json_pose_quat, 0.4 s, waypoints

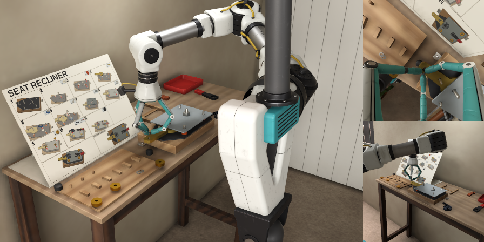R 479 -134 47, 0 1 -100, 17 -98 0, 9, tips 0 -10 168, 9 5 168, -10 6 168. Base. Camera -307 791 708, 52 -73 -44, -81 -58 1
{"arm": {"position": [0.479, -0.134, 0.047], "rotation": [0.003, -0.996, -0.087, -0.003], "gripper": 0.009, "thumb": [0.000, -0.010, 0.168], "index": [0.009, 0.005, 0.168], "middle": [-0.010, 0.006, 0.168]}, "base": [0.000, 0.000, 0.000]}

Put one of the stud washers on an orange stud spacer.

{"arm": {"position": [0.431, -0.235, 0.066], "rotation": [0.001, -0.996, -0.087, 0.001], "gripper": 0.000, "thumb": [0.000, -0.007, 0.166], "index": [0.005, 0.003, 0.166], "middle": [-0.006, 0.004, 0.166]}}
